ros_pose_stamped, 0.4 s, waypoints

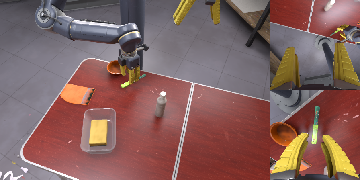R 469 -1 47, 0 0 -100, 82 57 0, 43. L 470 240 353, 0 0 -100, 7 -100 0, 110. Camera 1117 35 778, -61 -1 -79, -2 100 0
right_pose: {position: {x: 0.4691, y: -0.0012, z: 0.0473}, orientation: {x: 0.464, y: 0.886, z: 0.001, w: 0.001}}
right_gripper: {position: 0.0431}
left_pose: {position: {x: 0.4700, y: 0.2401, z: 0.3526}, orientation: {x: 0.999, y: 0.033, z: 0.000, w: 0.001}}
left_gripper: {position: 0.1101}

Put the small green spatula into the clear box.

right_pose: {position: {x: 0.4671, y: -0.0025, z: 0.0028}, orientation: {x: 0.464, y: 0.886, z: 0.002, w: 0.002}}
right_gripper: {position: 0.0424}
